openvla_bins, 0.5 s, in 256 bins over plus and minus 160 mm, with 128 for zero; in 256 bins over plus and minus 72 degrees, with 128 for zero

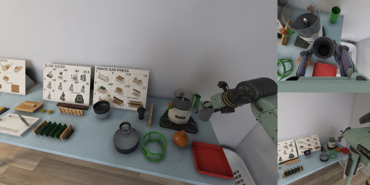R 353 76 576, 1 34 94, 100 1 -1, 56. Base. Camera 605, 0 -82 -58

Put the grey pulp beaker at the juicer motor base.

130 185 168 128 128 128 100 128 128 128
